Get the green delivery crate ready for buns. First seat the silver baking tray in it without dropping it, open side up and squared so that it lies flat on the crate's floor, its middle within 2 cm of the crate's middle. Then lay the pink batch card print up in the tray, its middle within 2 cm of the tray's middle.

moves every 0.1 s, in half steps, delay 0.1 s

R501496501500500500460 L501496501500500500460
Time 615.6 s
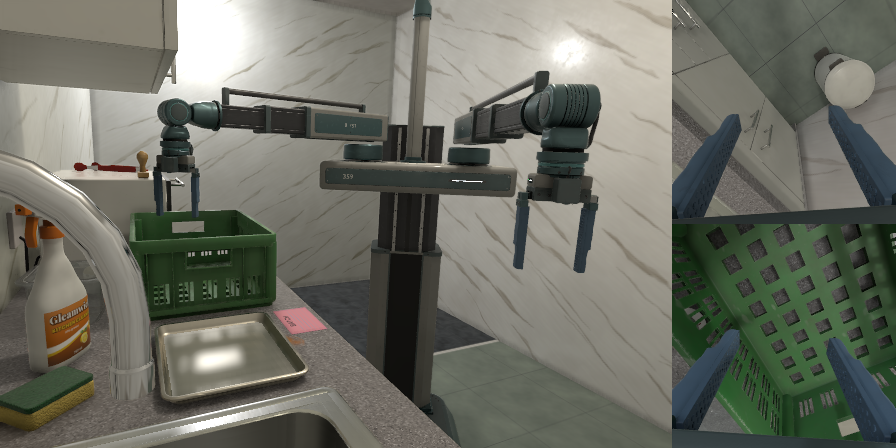C509 R406543512500600499599500489080e425480529 L588543414500600500599500488080e590480439

R504496498500502500460 L494496500500502500460
R507496493499504501460 L484496500499504499460
R512496484499510501500 L469496499497510500500
R518496473497514500500 L453496499497514500460
R525496463496518502467 L435496496496518499469
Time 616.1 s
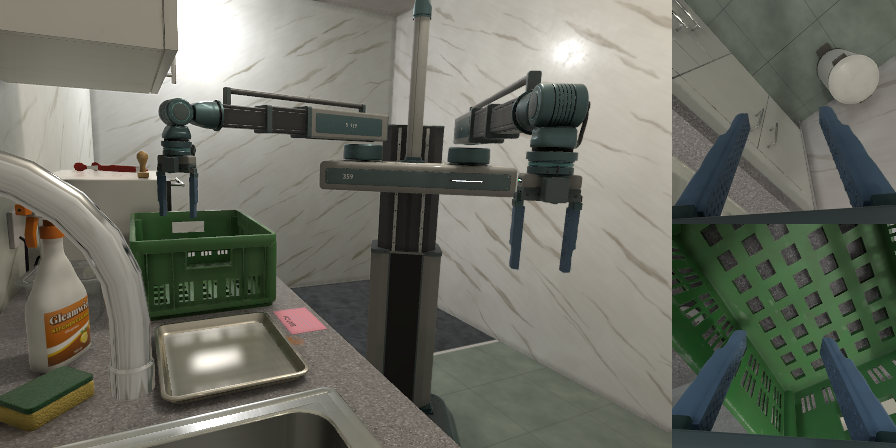C509 R408543509499600499599500483060e426480528 L582543414500600499599499483056e587480439

R528496456495522503500 L420496494494524498500
R532496451495526503500 L410496493494528498500
R534496447495528503500 L403496492494528500500
R535496445495528503500 L402496493494528500500
R535496445496528504500 L403496492493528499500
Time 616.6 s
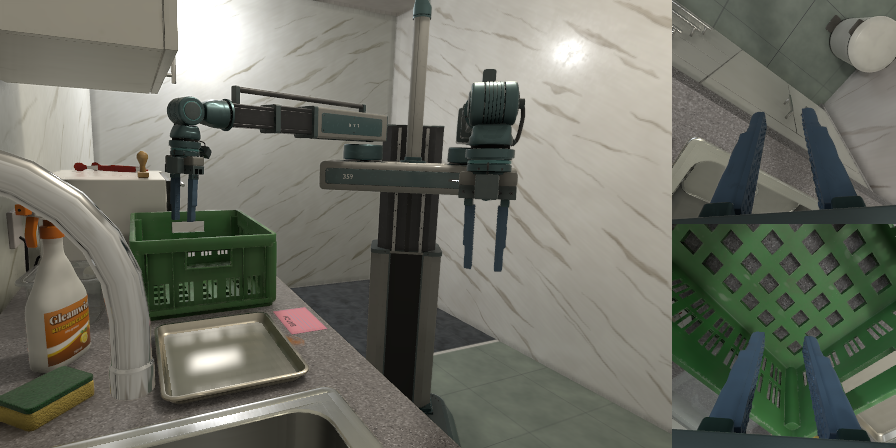C509 R416543496496600495592502461034e434480519 L558543411501600494592496460032e566480439

R535496445496528504500 L403494492493528502500
R535494445495528503500 L403494492493528502500
R535494445496528504500 L403494492493528502500
R534494447496528504500 L402494493493528502500
R535494445496528504500 L403494492493528502500
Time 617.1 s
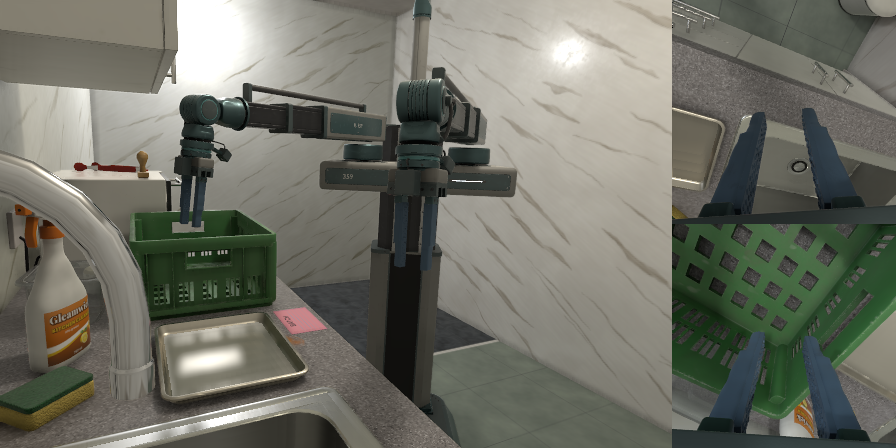C509 R425543480490599493578503437034e445480506 L530543408498599488577493437032e543480440

R535494445496528504500 L403494492493528502500
R535494445496528504500 L405494493495528503500
R536494447498528506500 L403494492495528503500
R534494450498526506500 L407494493495528503500
R530494454498524506500 L415494494495526503500
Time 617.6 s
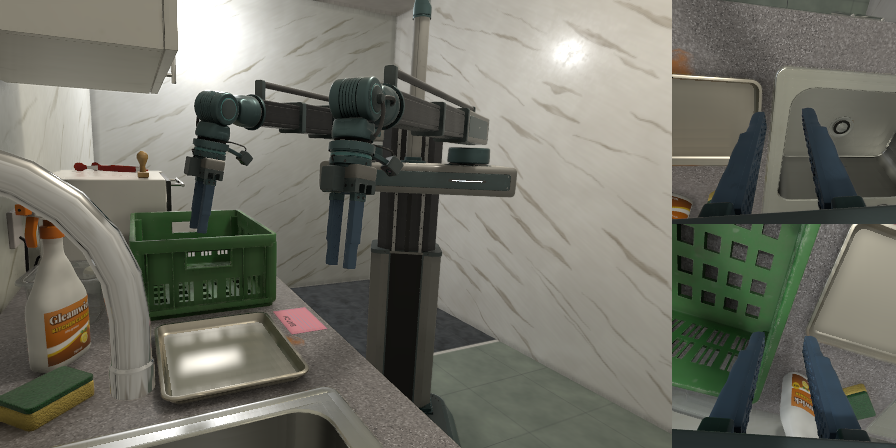C509 R433542466484599494560505420034e455480492 L506542406493598483560491420032e521480439

R526494462499520504500 L430492494495520503500
R523494467500516503500 L445494496497516503500
R517494475499514501500 L459494498497514503500
R512494484499508501500 L470494500497510503500
R508494494499504501500 L485494502
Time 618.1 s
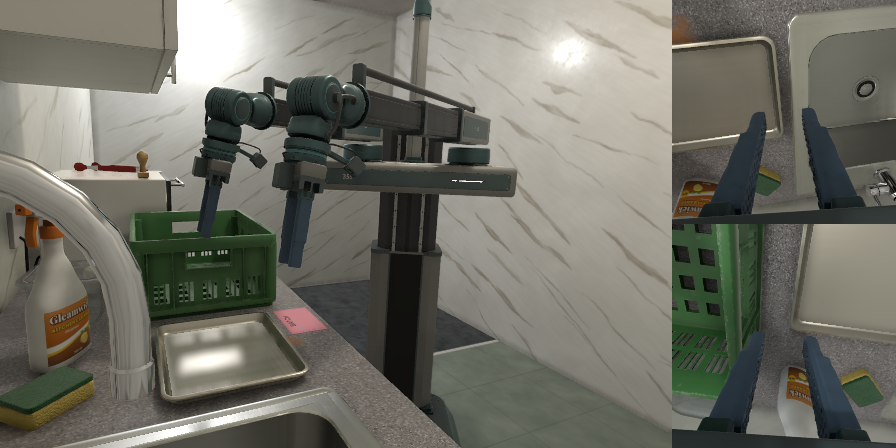C509 R440542455480598496544506410034e463480480 L487542404488598482544489411032e507480437

hold
L503496500500500500500
hold
R501496501
hold
hold
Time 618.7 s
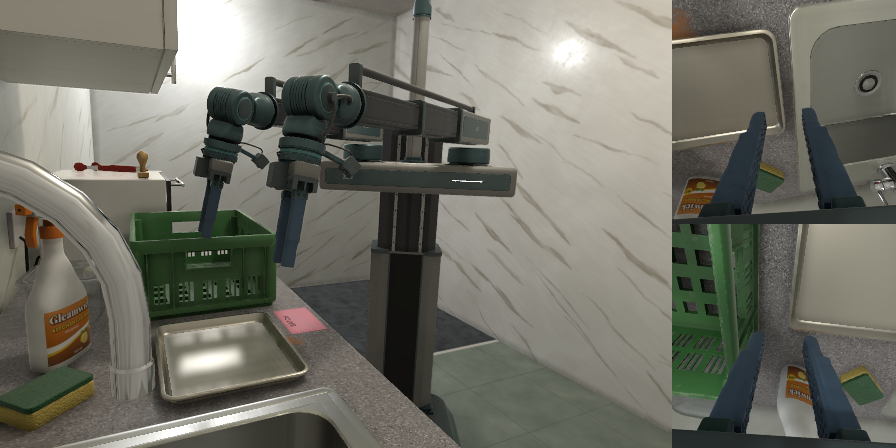C509 R440542454479598496542505410034e464480480 L484542404487597482542489410032e506480437

R503502503e500508497 L503502503e500508500
R501516501e500520497 L503514503e500520500
R501528501e500534497 L501528501e499534499
R501540501e497540497 L501540501e498540496
R503550503e497544497 L501548501e497544495
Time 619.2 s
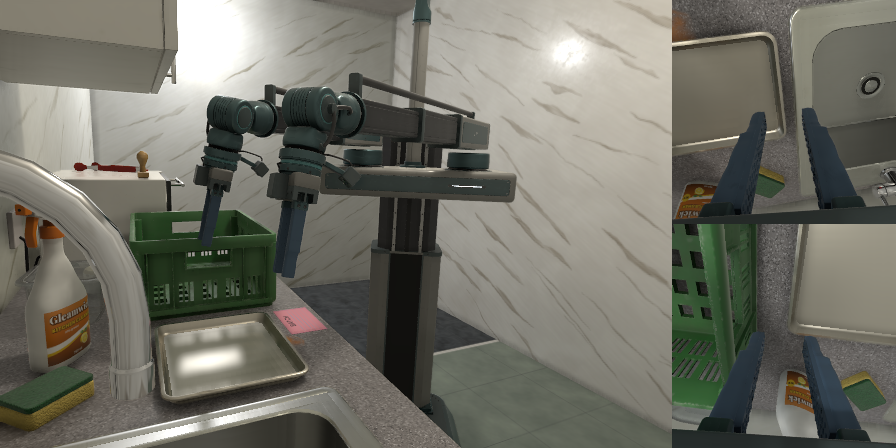C509 R440546454480598496542505410034e463484479 L484545404487597481542488410032e506484437

R503552503e496544496 L501552501e497544495
R501552501e497542497 L501550501e498542496
R501552501e497542497 L503552503e499542499
R503550503e499542499 L503550503e500542500
R503552503e499542499 L501550501e499542499
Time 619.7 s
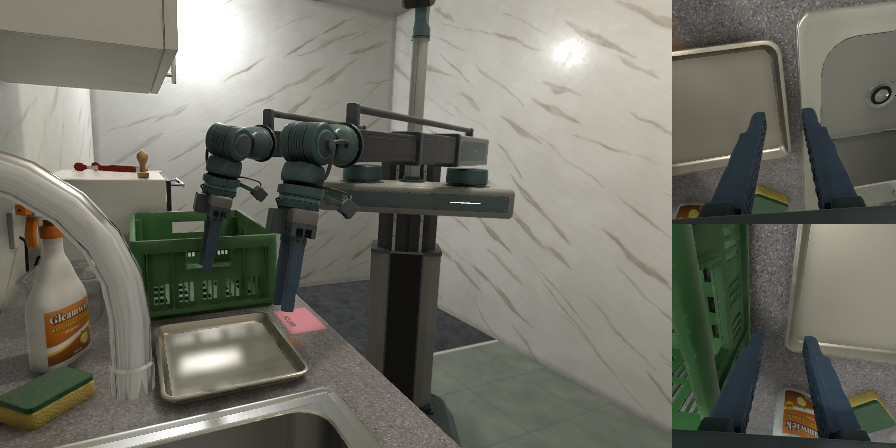C509 R440560454481598497542505410034e463497479 L484559404488598483542489410032e505497436

R501548501e500542497 L501548501e499542499
R501552501e500542497 L501550501e499542499
R501550501e500542497 L503550503e500542497
R501550501e499542499 L503550503e500542497
R503550503e500542497 L501548501e500542497
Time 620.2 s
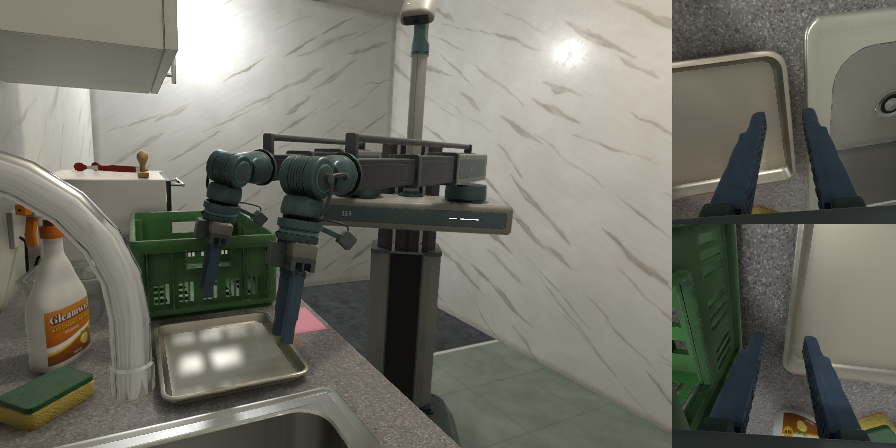C509 R440571454481598497542505410034e463509479 L484571404488598483542489410032e505509437

R503544503e503542500 L501542501e500542500
R501532501e504538498 L501532501e503538503
R501514501e503520497 L503514503e501520501
hold
hold
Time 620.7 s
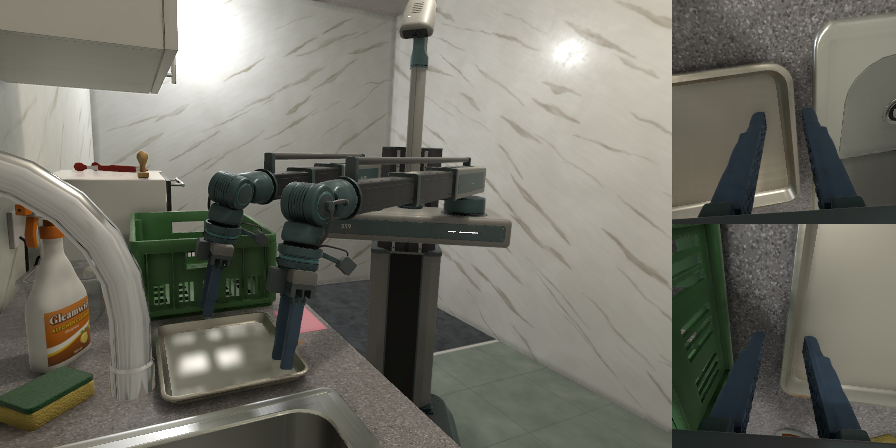C509 R440581454480598496542506410034e463519480 L484581404487597482542489410032e506519437

L501494501
hold
hold
R506496500 L508496499
R510496495 L517496493
R510496495 L517496493
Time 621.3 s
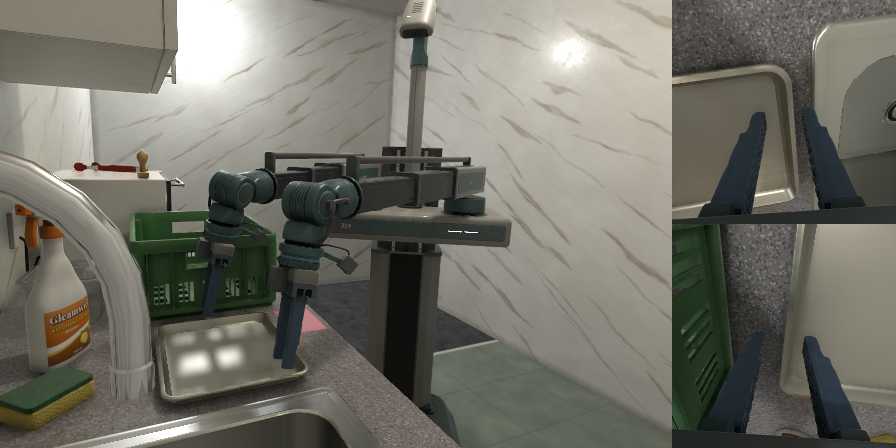C509 R441581454480598496542505410034e464519479 L485580403487597482542489410032e506519437

L510496498
hold
hold
hold
R501500501 L501500501
R501514501e500518497 L501514501e499518499
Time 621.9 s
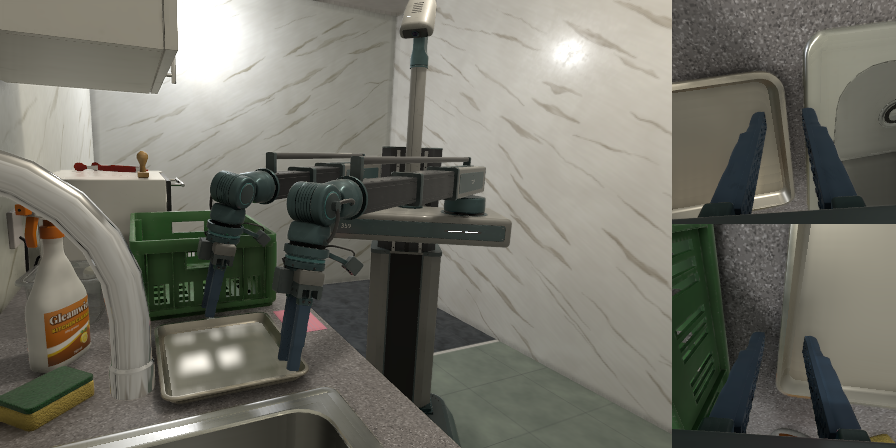C509 R442581453480598496542505410034e464519479 L487580403487597482542489410032e508519436

R501526501e500530497 L501526501e499530499
R503528500e500532497 L501528501e500532500
R503516503e500522497 L501516501e500522500
R503502503
hold
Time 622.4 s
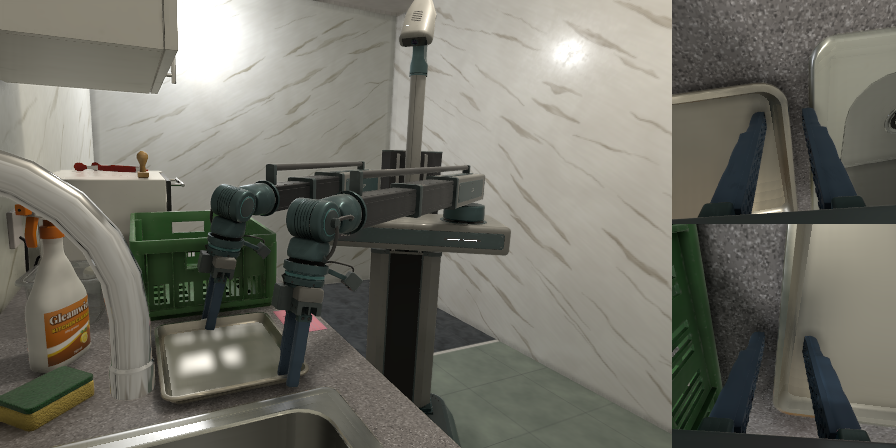C509 R442587453480598496542505410034e465525479 L487587402487597482542489410032e508525436

hold
hold
R501496501500502500465 L501496501500500500468
hold
hold
hold
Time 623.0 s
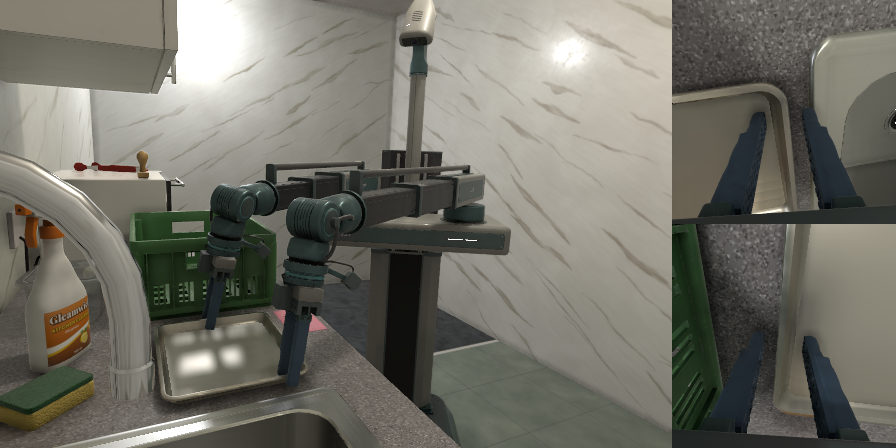C509 R442587453480598497542505409026e464525478 L487587402487597482542489410032e508525436

hold
hold
R500496503500498500500 L503496503
R502496504500494500500 L512496511497496500500
R503496505501490501500 L522496520497492500500
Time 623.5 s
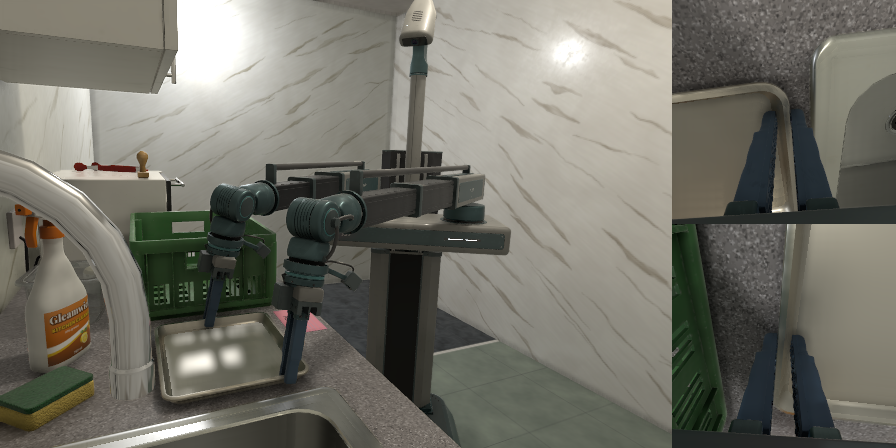C509 R442587453480598496542505410012e464525479 L487587403487598482543489410012e508525436

R503496505501482501500 L533496535497484500500
R503496505501476501500 L542496546497478500500
R503496508501478501500 L538496544499480499500
R503496505501484501500 L531496535499484499514
R502496504501490501500 L517496520
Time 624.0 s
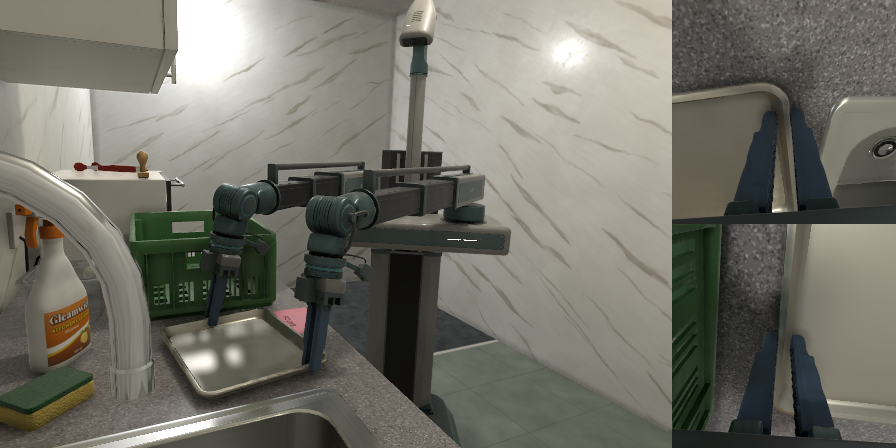C509 R443587454481598492557504418011e465525482 L496587413490597480558489419012e514525446

R500496503
hold
L499496499
L488494492496500502500
L476494482495500503500
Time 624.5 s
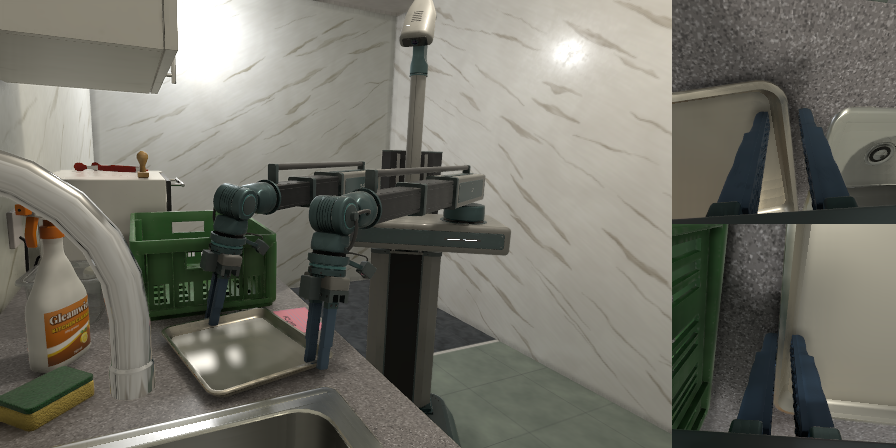C509 R443587454481598491560504420011e465525483 L497587414491597479559488420026e515525449

L460494470
L451496462
L455498466501500499500
L467498477504500498500
L482498490
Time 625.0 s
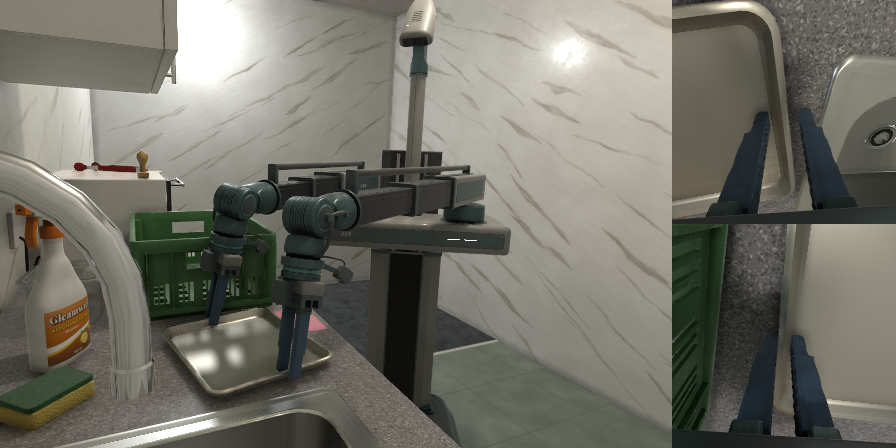C509 R443587454481598491560504420011e465525483 L486586405491597478559488421026e506525442

hold
hold
L501496501500500500474
hold
hold
hold
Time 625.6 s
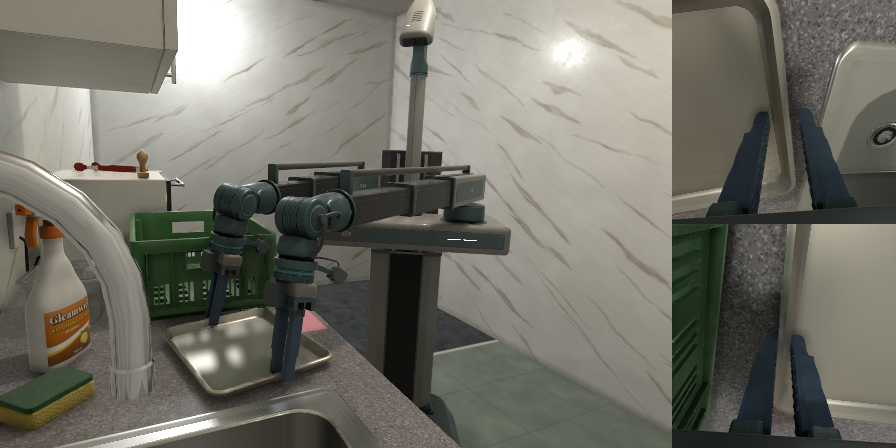C509 R443587454481598491560504420011e465525483 L484587405491597479559488420026e503525439

hold
hold
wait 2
R499494501 L503494500
R499486501e501488496 L503486500e499488499
R500472503e501478496 L504472501e499478499
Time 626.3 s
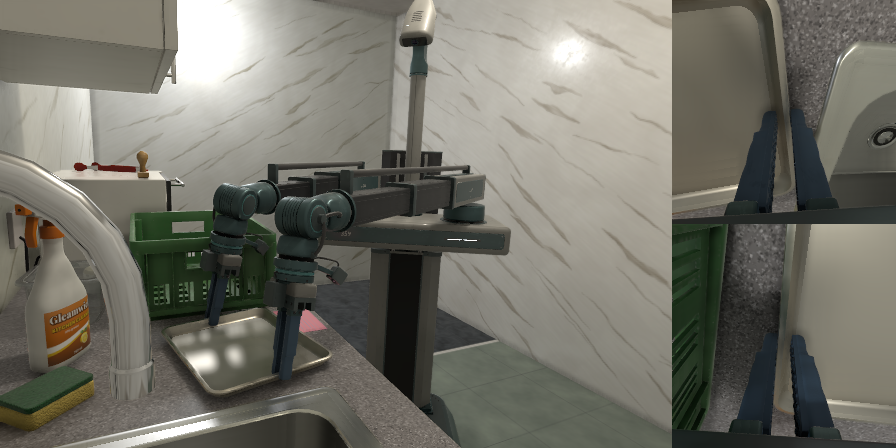C509 R443587454481598491560504420011e465525483 L484587405491597479560489421012e503525439

R502460504e503466497 L504460504e497466500
R502450504e504460496 L503450503e499460501
R500442503e505458497 L503442500e499458504
R501438501e507456498 L504440501e499456504
R503440503e505458497 L504440501e499458504
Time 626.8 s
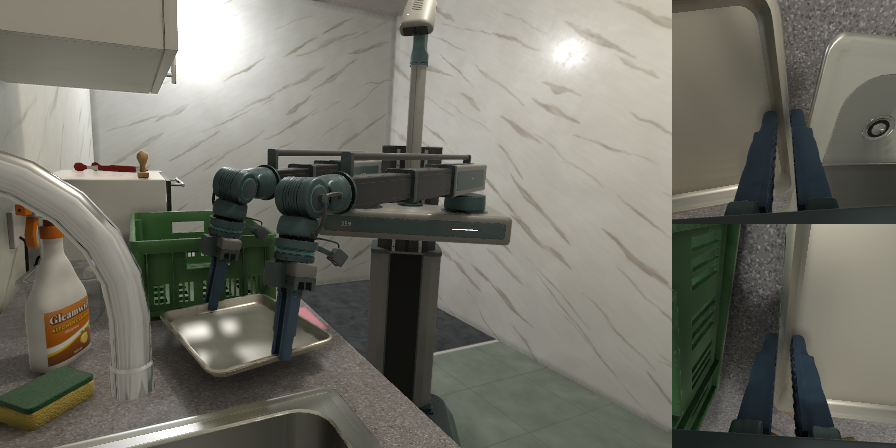C509 R443579454481598491560504420011e465516483 L484579405490597479560489421012e504516439

R502438504e504458496 L503438503e497458503
R500440503e504458496 L503440503e496458502
R500442503e502458494 L504442501e497458500
R501440501e504458493 L503440500e496458502
R501440501e504458496 L503440500e496458502
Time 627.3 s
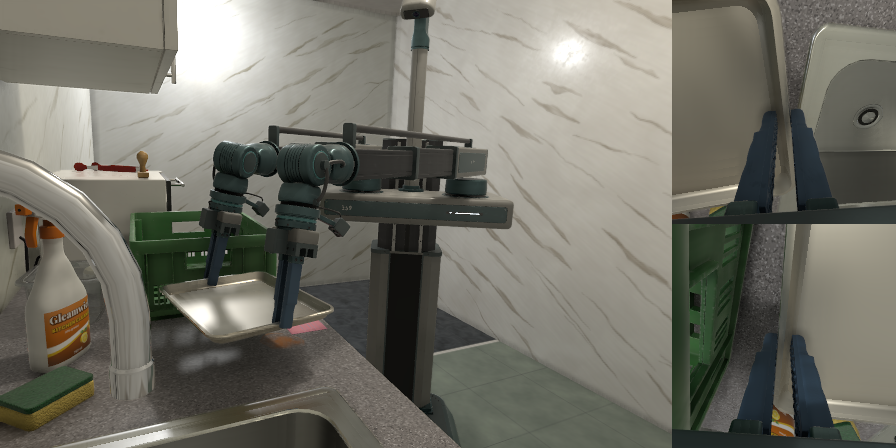C509 R443566454481598491560504420011e465503483 L484566405490597479560489421012e504503440

R502438504e504458496 L503438503e497458503
R502440504e504458496 L503442503e496458502
R502438504e504458496 L503438503e496458502
R501440501e502458494 L504442501e497458500
R501440501e504458493 L504440501e496458502
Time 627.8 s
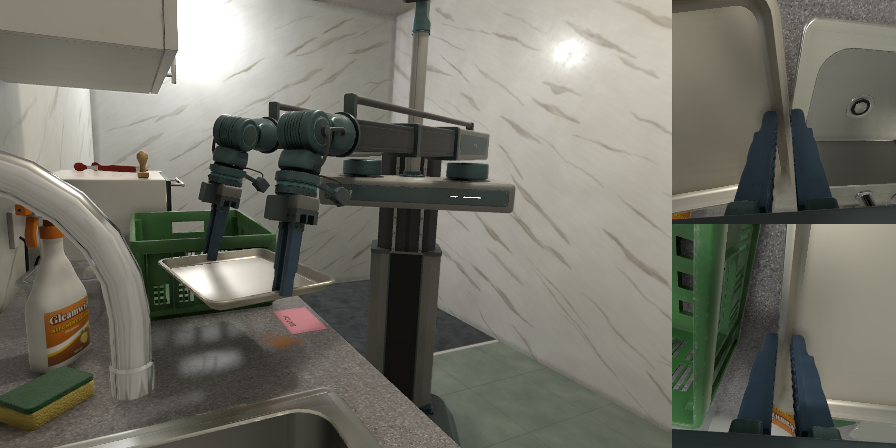C509 R443553454481598491560504420011e465491483 L484552405490597479560489421012e504491440

R501440501e502458494 L504440501e496458502
R502446504e502458494 L503446503e496458499
R502456504e498460493 L503456503e494460495
R500470503e498476493 L503470503e496476496
hold
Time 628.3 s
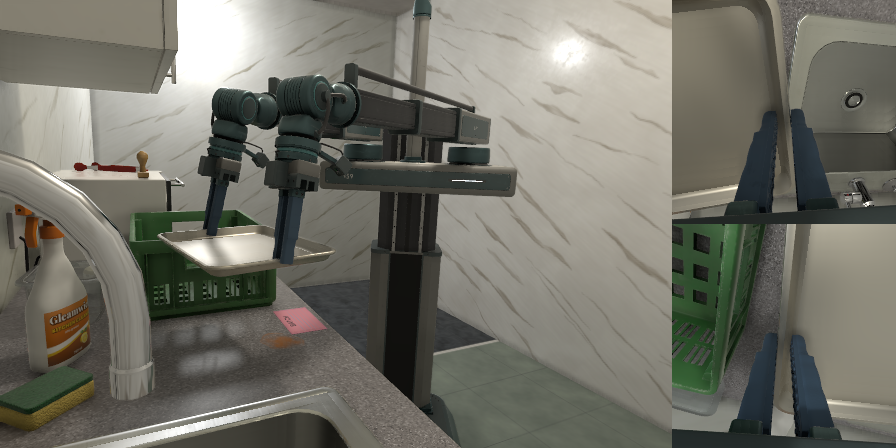C509 R443541454481598491560504420011e465479483 L484541405490597479560489421012e504479439

hold
hold
hold
R502494504 L503494503
R498494514 L498494511
R490494526501502501500 L489494522
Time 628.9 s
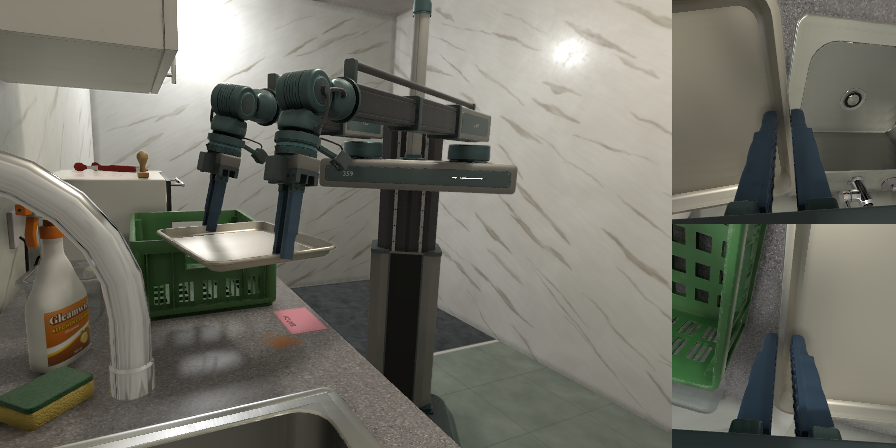C509 R443540454481598491560504420011e465478483 L484539405491597479560489421012e503478439

R483494544501502501500 L480494538499504499500
R475494558503504503500 L471494551499506499500
R468494576503506503500 L460494566499506499500
R462494589501506501500 L451494580499508499500
R460494593501506501500 L449494585499508499500
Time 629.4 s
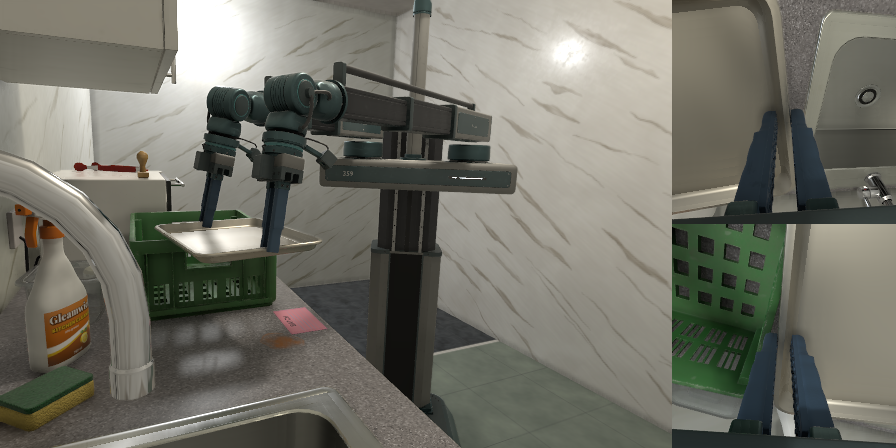C509 R436540467481598492557504418011e460478495 L476539416490597480558489419012e497478450

R460494593503506503500 L449494585499508499500
R460494593503506503500 L449494585499508499500
R459494595503506503500 L447494587499508499500
R459494595503506503500 L446494586499508499500
R459494592503506503500 L446494586499508499500
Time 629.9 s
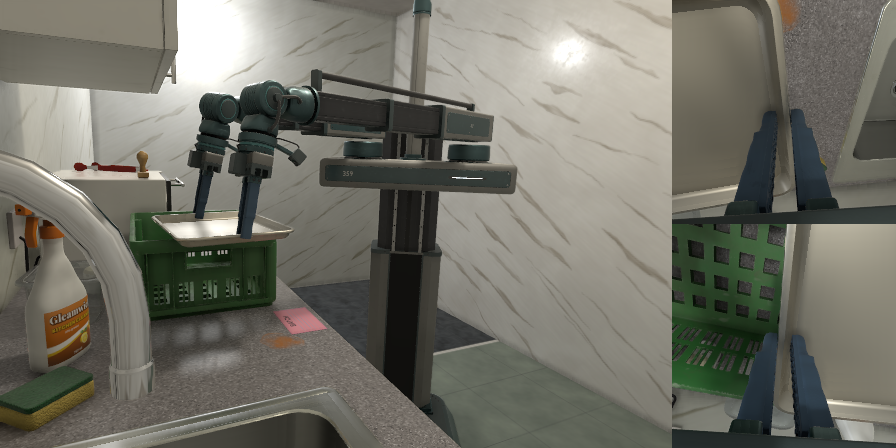C509 R426540490481598493553504415011e452478517 L463539437489597480553489416012e485478471

R459494592503506503500 L449494585499508499500
R460494593503506503500 L447494587499508499500
R460496593503508503500 L447494587499510499500
R459496592503506503500 L447496587499508499500
R461496586503506503500 L448496583499508499500
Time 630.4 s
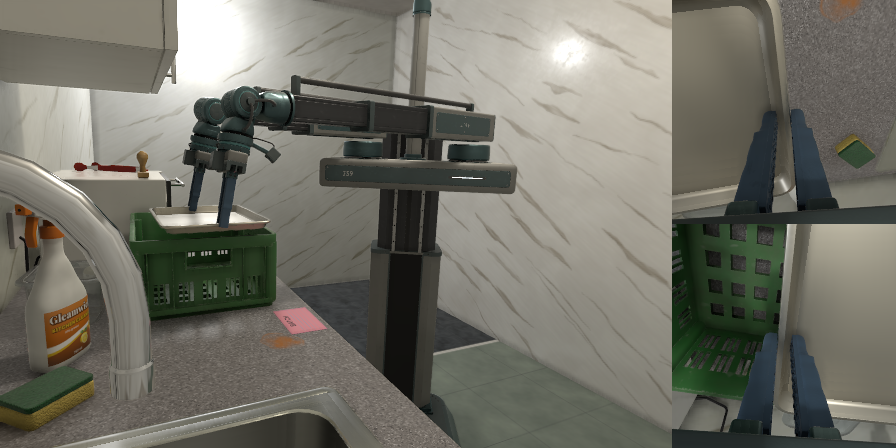C509 R412539518480598494547504412011e444478539 L445539463488597481547489412012e473478491

R464496580503506503500 L454496577499508499500
R470494567503504503500 L461496565499506499500
R476494554503504503500 L469494553499506499500
R485494538 L480494538
R492496525 L487496526
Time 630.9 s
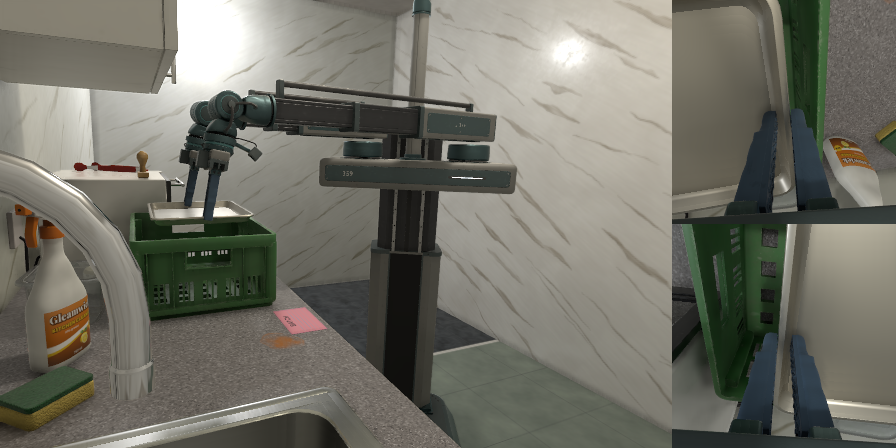C509 R403539539480598495542504409011e437478555 L433539482488597482542488410012e462478507

R496496510503500503500 L495496514
R500494503 L500494506497502500500
hold
hold
R503496497 L504496501499502499500
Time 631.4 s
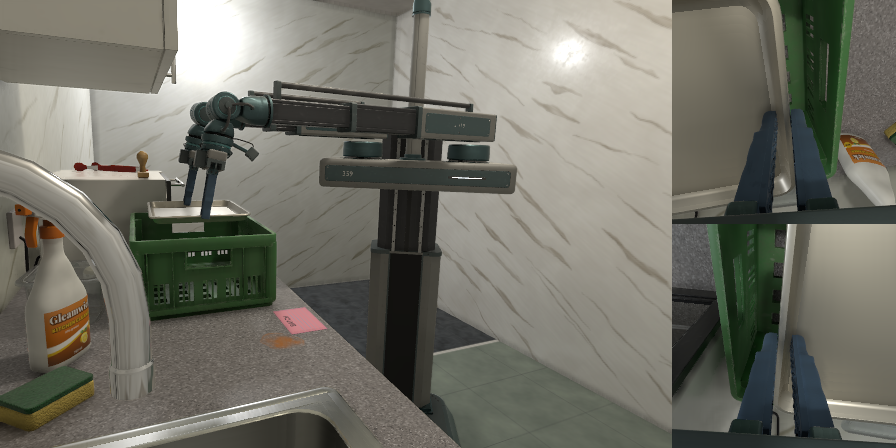C509 R401539542480598496541504409011e436478558 L431539485487597481542488410012e461478510

R503502497e498506493 L504502501e499506499
R503512497e498518493 L504512501e500518500
R501524499e500530494 L501524501e500530500
R501534499e498538493 L501534501e499538499
R501544499e495542493 L504544501e497542497
